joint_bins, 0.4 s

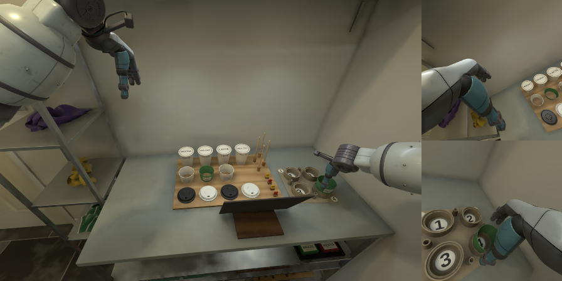R joints 101 76 -119 95 44 -57 96, 628 -656 110, 0 -1 -100, 59 -81 1, 103, tips 21 -4 153, 34 119 155, 9 120 155. L joints 90 39 -46 100 56 -103 43, 743 196 562, 0 0 -100, -100 0 0, 119, tips 22 14 152, 30 -130 154, 6 -130 154. Torso joints 550. Base. Camera 140 -11 746, 81 -10 -58, -12 -99 0

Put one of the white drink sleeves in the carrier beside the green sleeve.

135 118 127 145 128 108 140 222 128 128 128 128 128 128 128 128 128 128 128 128 128 128 128 128 255 128 128 128 128 128 128 128 128 128 128 128 128 128
